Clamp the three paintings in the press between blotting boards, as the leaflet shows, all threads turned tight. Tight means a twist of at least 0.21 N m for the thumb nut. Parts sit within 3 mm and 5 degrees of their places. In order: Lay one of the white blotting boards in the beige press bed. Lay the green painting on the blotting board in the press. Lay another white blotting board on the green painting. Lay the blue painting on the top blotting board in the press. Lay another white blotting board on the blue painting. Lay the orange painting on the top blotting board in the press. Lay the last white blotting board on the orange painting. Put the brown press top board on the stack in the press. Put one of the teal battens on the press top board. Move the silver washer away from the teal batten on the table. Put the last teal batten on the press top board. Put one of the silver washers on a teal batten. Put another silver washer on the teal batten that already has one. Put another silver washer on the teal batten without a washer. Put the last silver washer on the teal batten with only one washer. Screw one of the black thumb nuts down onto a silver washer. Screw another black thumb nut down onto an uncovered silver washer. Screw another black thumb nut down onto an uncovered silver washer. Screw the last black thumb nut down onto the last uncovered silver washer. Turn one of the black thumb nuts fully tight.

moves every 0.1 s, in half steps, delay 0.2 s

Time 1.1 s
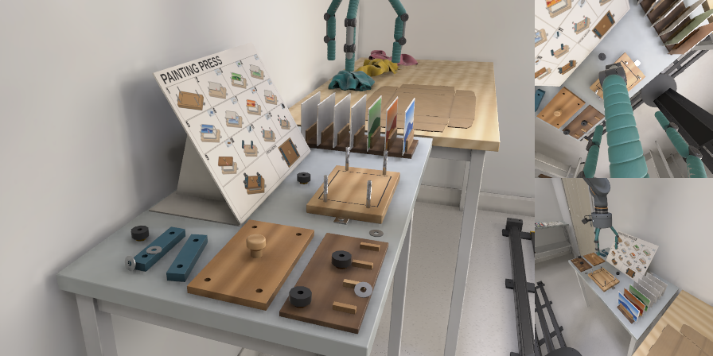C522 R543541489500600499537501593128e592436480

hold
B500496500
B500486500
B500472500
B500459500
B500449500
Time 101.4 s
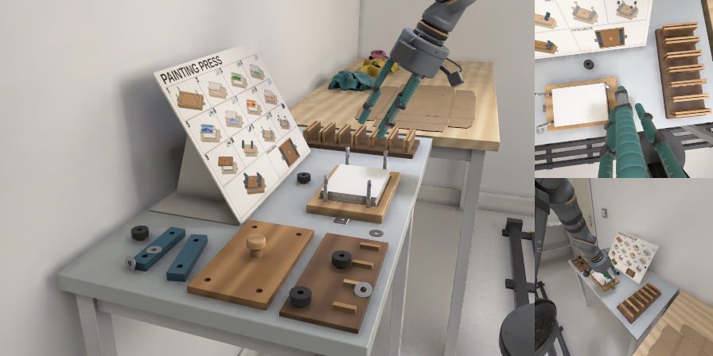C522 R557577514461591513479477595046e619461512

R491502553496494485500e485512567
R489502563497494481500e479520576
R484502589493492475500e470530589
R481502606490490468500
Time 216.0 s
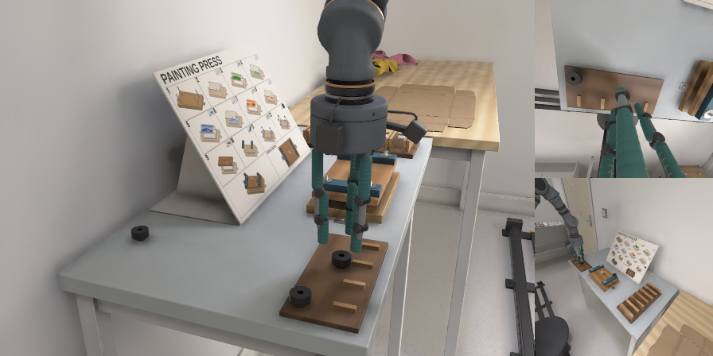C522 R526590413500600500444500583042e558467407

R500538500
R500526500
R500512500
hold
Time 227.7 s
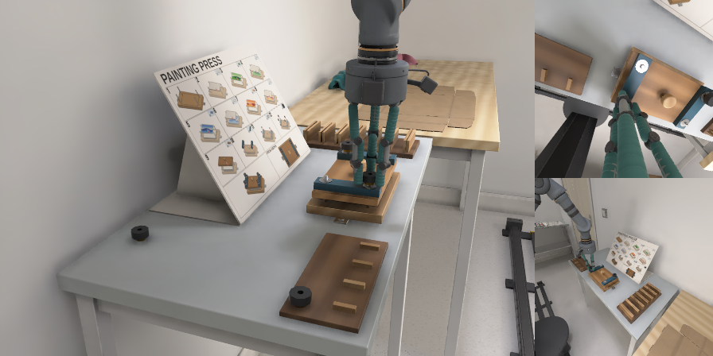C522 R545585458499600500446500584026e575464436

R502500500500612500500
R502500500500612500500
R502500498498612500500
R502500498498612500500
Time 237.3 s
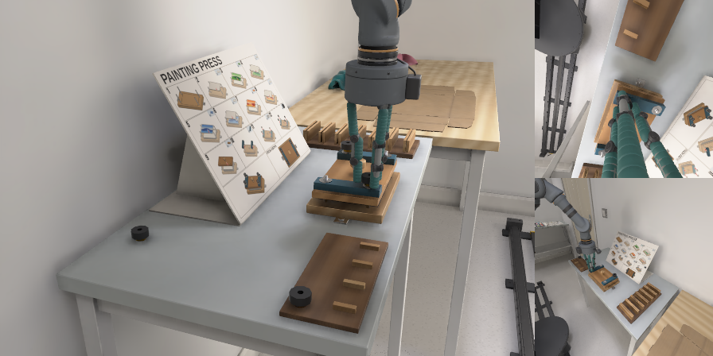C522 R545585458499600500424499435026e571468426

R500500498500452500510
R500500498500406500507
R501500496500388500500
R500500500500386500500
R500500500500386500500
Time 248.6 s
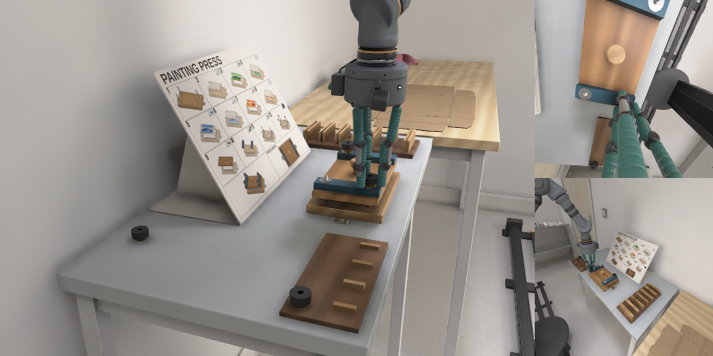C522 R545586458500600500592500540026e572465433

R502500500500564500500
R502500500500552500500
R502500500500550500500
R502500500500550502500
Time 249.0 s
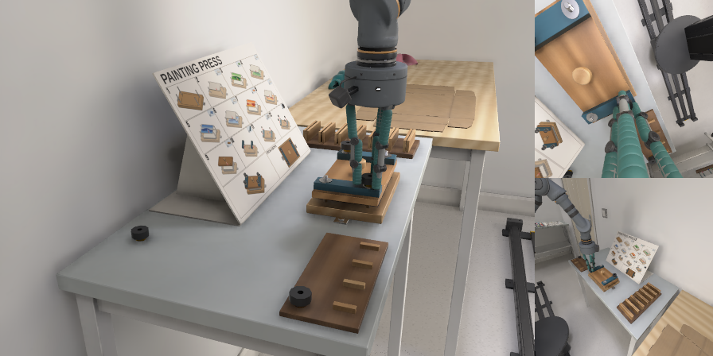C522 R545586458500600500598500480026e571466432

R502500500500548502500
R502500498500548500500
R502500498500550500500
R502500498498550500500
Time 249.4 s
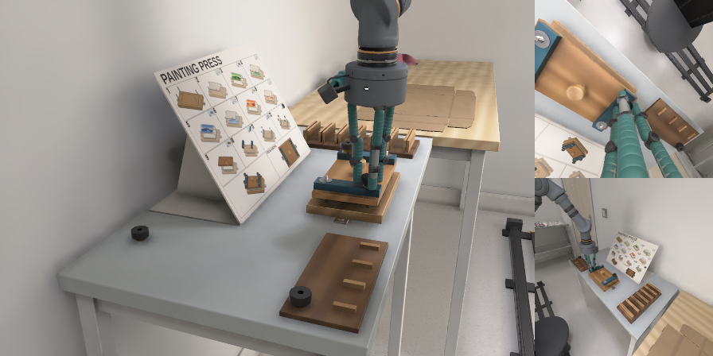C522 R545586458500600500586500450026e571466431

R502500498498550500500
R502500498500550500500
R502500498500550500500
R502500498500548500500
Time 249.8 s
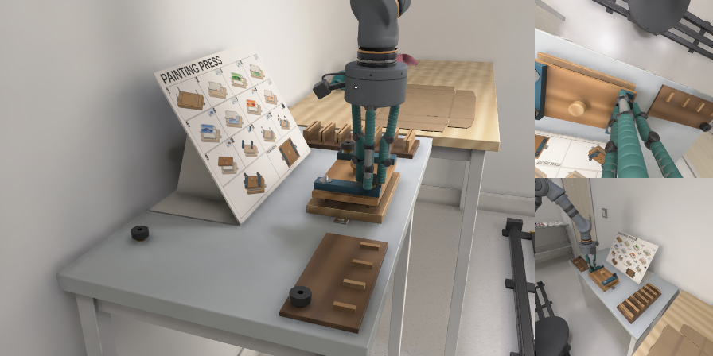C522 R545586458500600500558500419026e571467430

R502500498500548500500
R502500498500550500500
R500500500500500500500
hold
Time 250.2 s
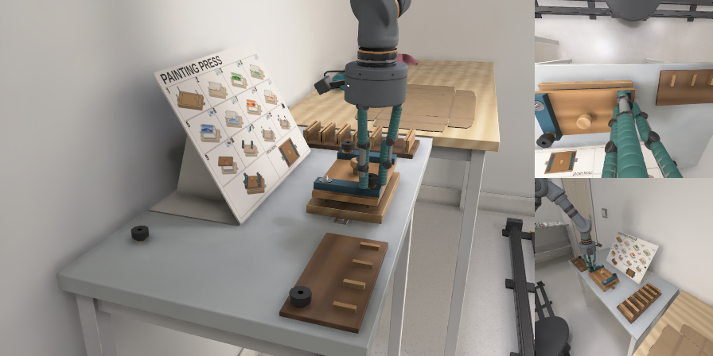C522 R545586458500600500528500404027e571467429

hold
hold
hold
R500500500500498500515
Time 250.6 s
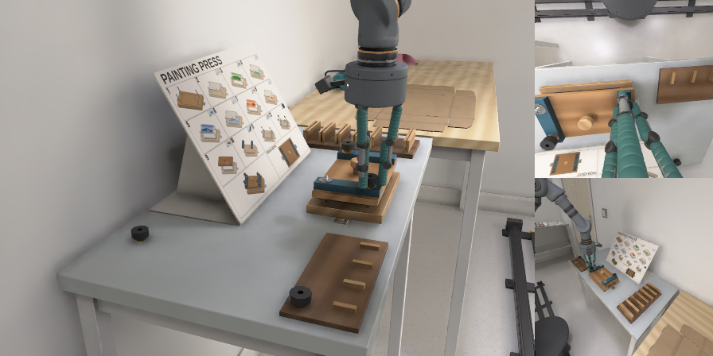C522 R545586458500600500530500405026e571467429

hold
hold
R500500500500498500500
hold
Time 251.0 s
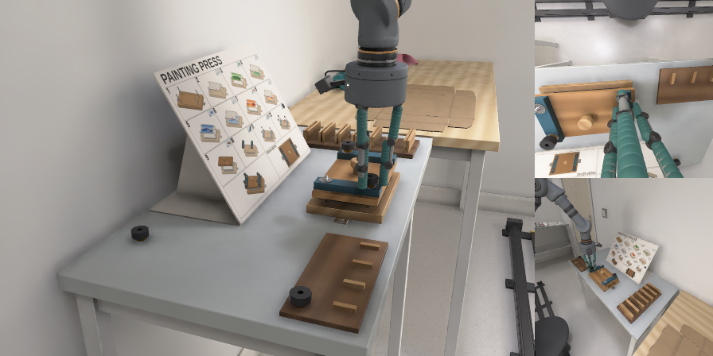C522 R545586458500600500531500405038e571467430

R500484498500498500500
R499460496500496500500
R487460474500472500500
R471480444500438500500
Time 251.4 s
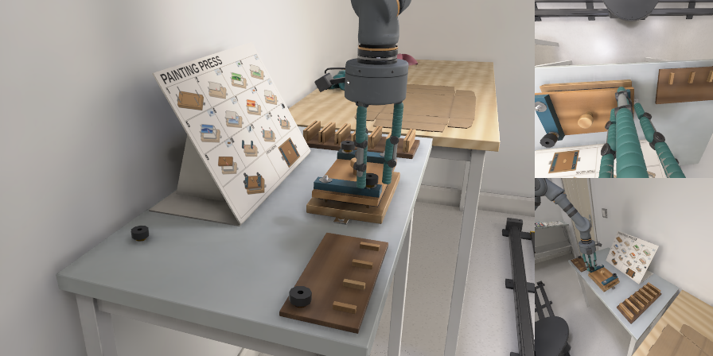C522 R545582458500600500533500406042e572465428

R459500420500412498500
R454506411500404500500
R456508409500402500500
R458510409500402500500
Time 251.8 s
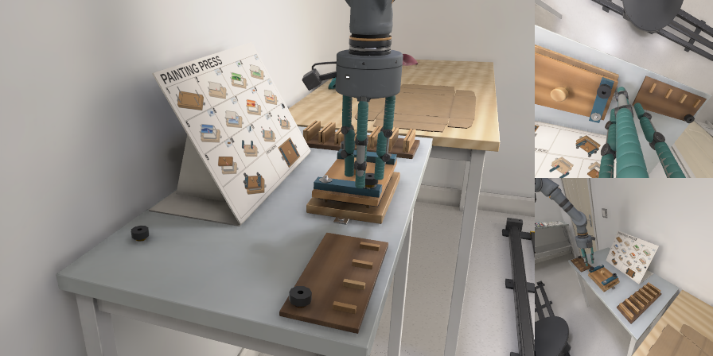C522 R537580443500600500579500438042e569463418

R456510409498402500500
R454510409498402500500
R456510411500402500500
R456510411500402500500
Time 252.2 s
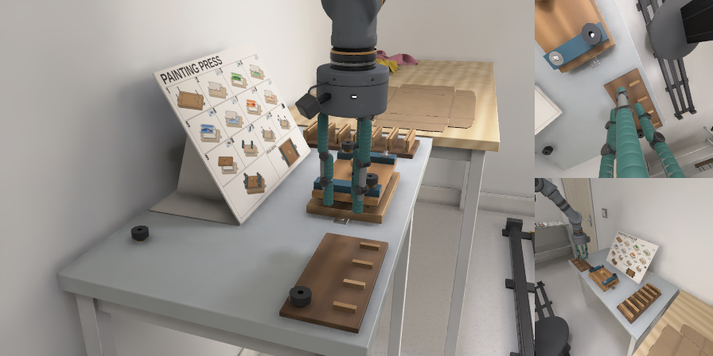C522 R528582424500600500600500507042e563463408

R456510411498402500500
R456510411498404500500
R457510413498406500500
R459508416498408500500
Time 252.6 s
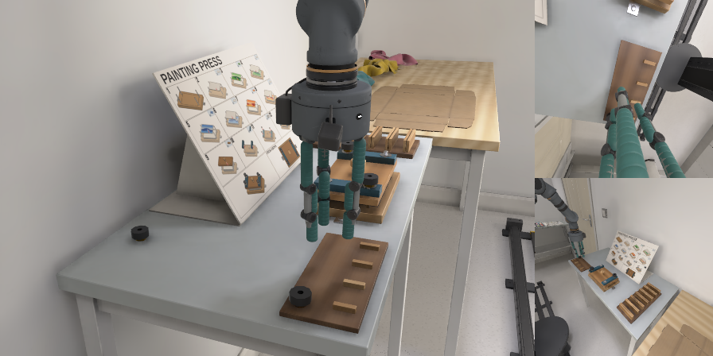C522 R518584405501600500570499572042e557466397

R467514435498426502500
R479524459498454502500
R490522483498478502500
R497510495
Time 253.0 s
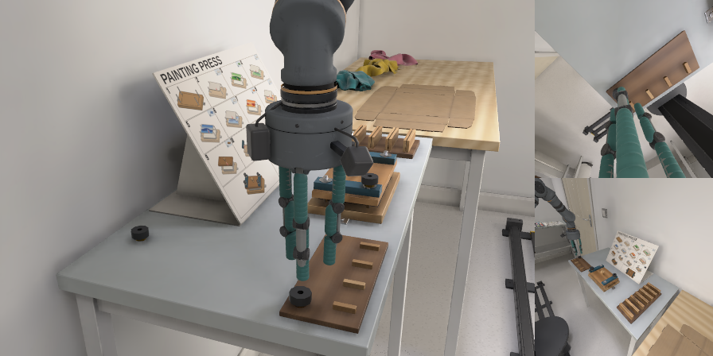C522 R511587390501600500523500597042e551471390

hold
hold
R498504502
R495524505500502500500
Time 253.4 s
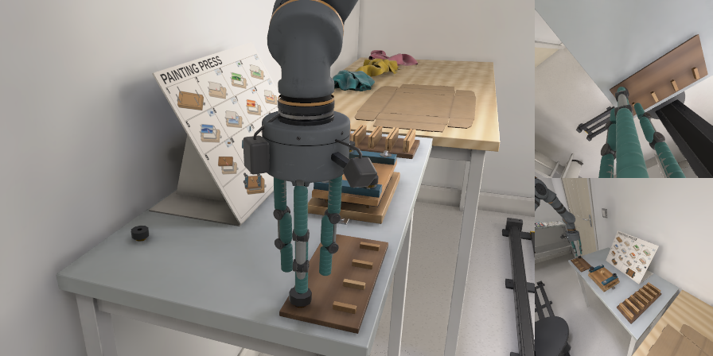C522 R511589390500600499520501598042e551471390

R493542507
R493546505500502500500
R496538501
R500520500
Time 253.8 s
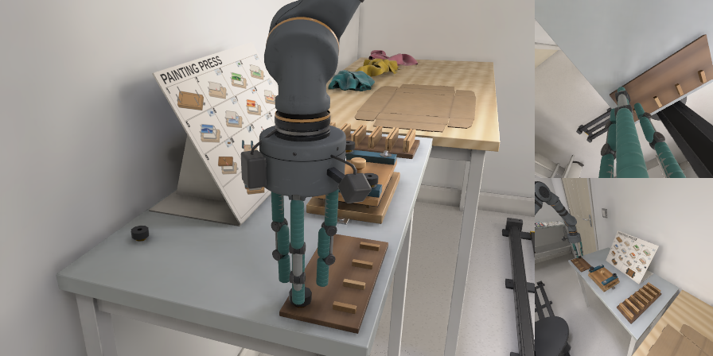C522 R510596391501600499521501598042e547476390

hold
hold
hold
R500500500500500500475
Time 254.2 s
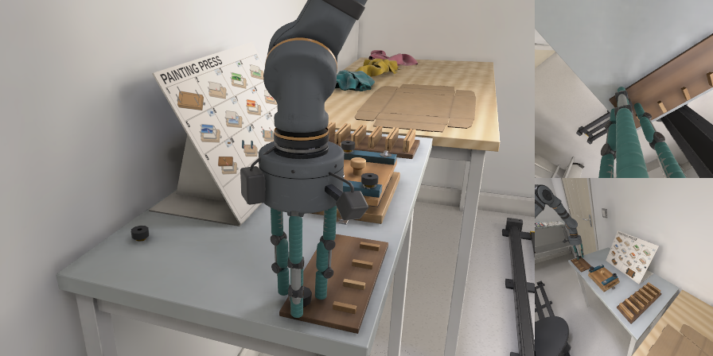C522 R510598391500600499522501598042e545477390

hold
hold
hold
hold
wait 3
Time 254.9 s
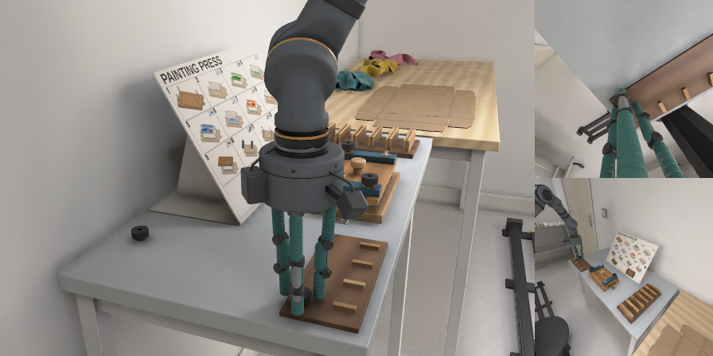C522 R510598391500600499522501598028e545477390

hold
hold
R500496500
R500474500
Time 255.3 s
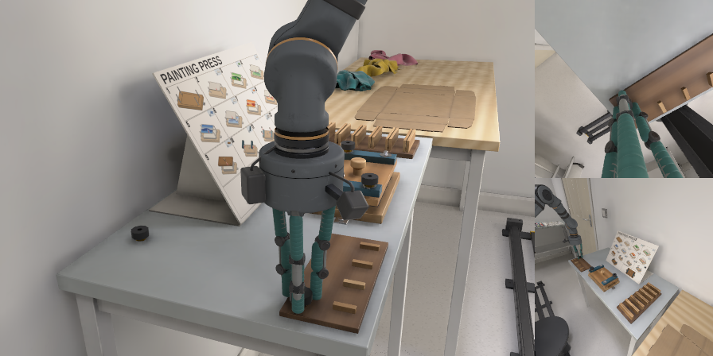C522 R510598391500600499522501598027e545477390

R503452506500496500500
R517442537500480500500
R535446571500464498500
R545458597500450498500
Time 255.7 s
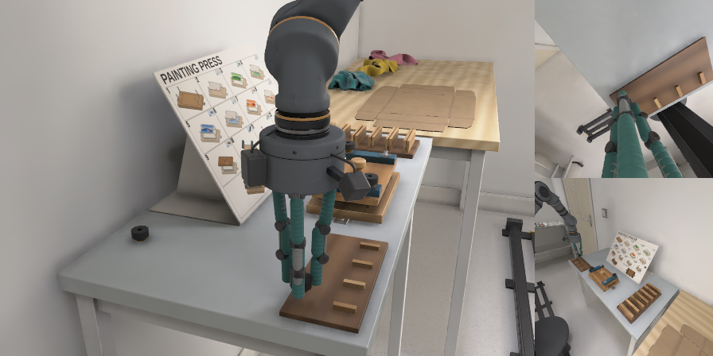C522 R511590394500600500515500599027e550472392

R552470608500444498500
R553476610500442498500
R553478610500440498500
R553480610500438498500
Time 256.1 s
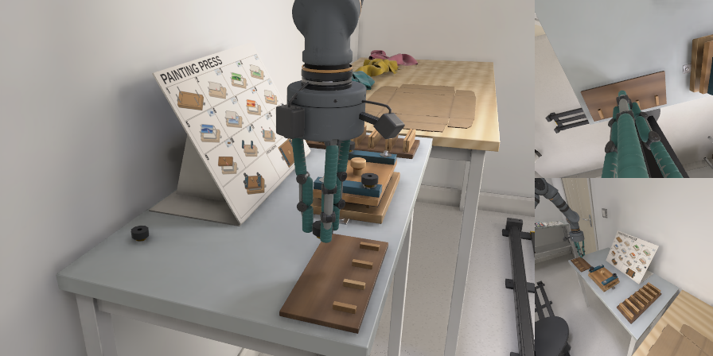C522 R521582416500600499476501597027e561465408

R553482612502440500500
R553484612502440500500
R555488613500438498500
R553490612500438498500
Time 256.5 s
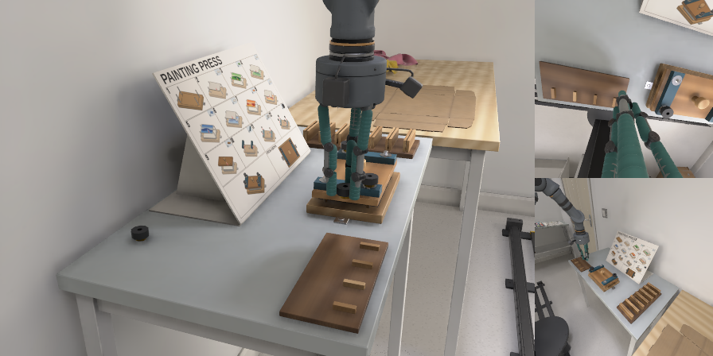C522 R533578439499600499437500577027e571462423

R553494612502440500500
R553496612502440500500
R553498612502438500500
R553500614500438498500
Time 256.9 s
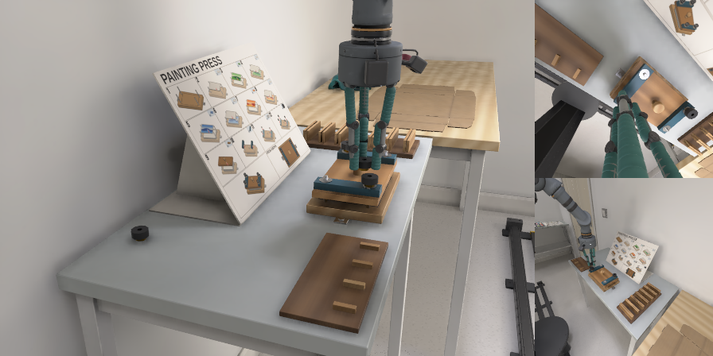C522 R545577463499600499409500542027e580462439

R553502614502440500500
R551502610502442500500
R549504600502446500500
R535516569502460500500
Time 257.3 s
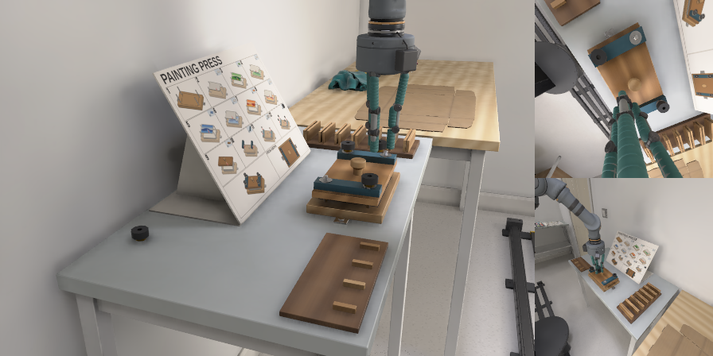C522 R555577485499600499400499504027e586465451

R519526539502478500500
R504518515502490500500
R499506504
R500500500
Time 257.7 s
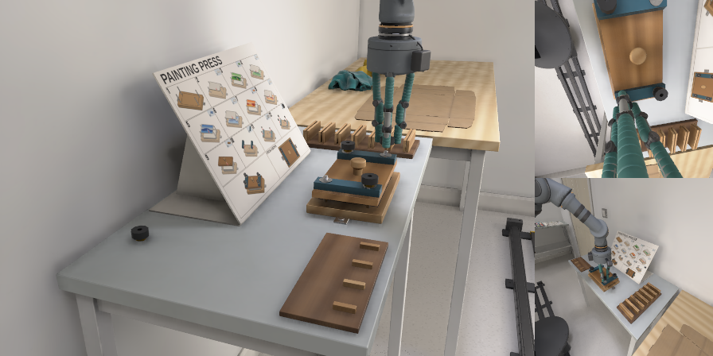C522 R561581498499600499402499480027e591470461

hold
hold
R498506500
R500512500500500498500
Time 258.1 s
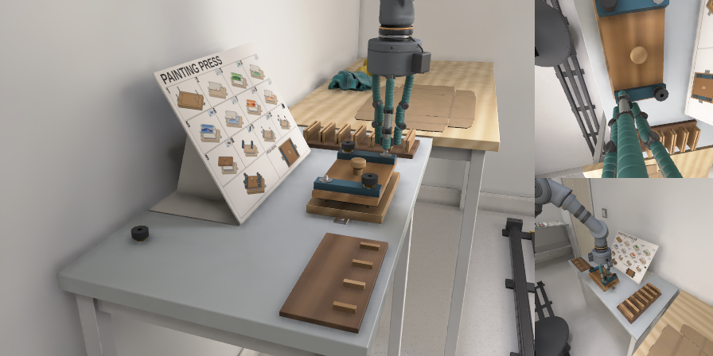C522 R561581498499600500402499479027e590471462

R500514500
R500514500500508500500
R500508500500548500500
R500502500500592500500
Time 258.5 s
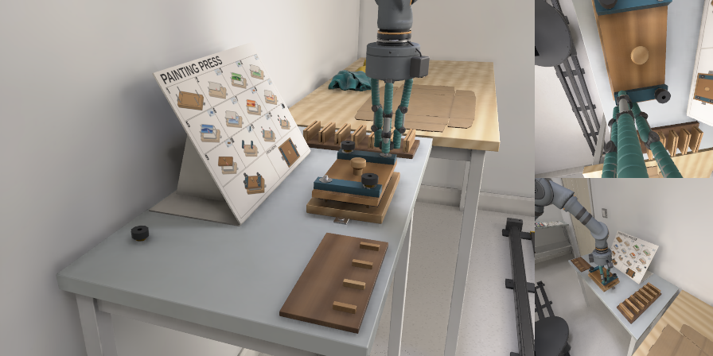C522 R561584498500600499402500481027e589472463

R500502500500614500500
R500502500500618500500
R502502500500618500500
R502502500500620500500
